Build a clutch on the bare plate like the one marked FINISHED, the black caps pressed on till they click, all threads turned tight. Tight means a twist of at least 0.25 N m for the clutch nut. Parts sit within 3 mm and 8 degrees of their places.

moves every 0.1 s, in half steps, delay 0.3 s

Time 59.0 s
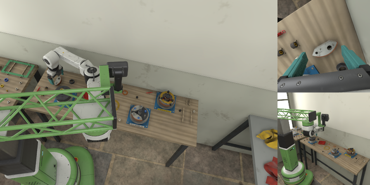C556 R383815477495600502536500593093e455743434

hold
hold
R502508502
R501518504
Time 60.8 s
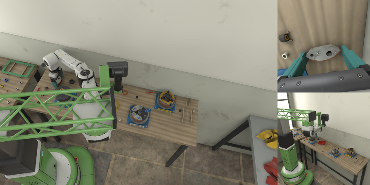C556 R384823478500600500519499598093e450746432

hold
R500486500
R500462500
R502428500
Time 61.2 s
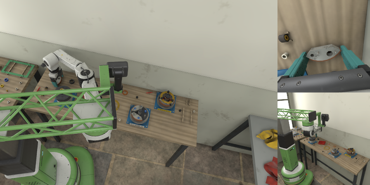C556 R383823478500600501519499598089e450746432

R505398497
R530396488
R569420471498498500500e600474522
R601446460e633500515
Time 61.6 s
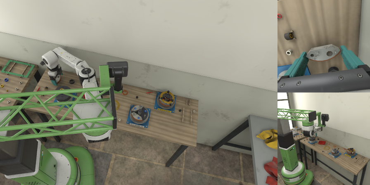C556 R384813478500600501519499598089e453739434

R614462453e639506505
R620472450498498500500e638502495
R622478449e635500485
R624482449498498500500e629500476
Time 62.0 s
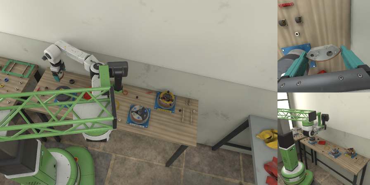C556 R402797470500600501518499598089e478736437

R624484449
R624486449498498500500
R624488449
R622490449498498500500e620486438
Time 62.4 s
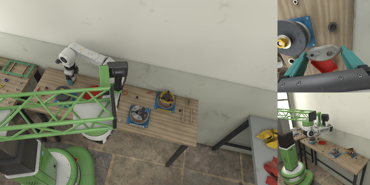C556 R424793461500600501517499599089e506736433

R622492449498498500500
R624492449
R624492449498498500500
R624494449
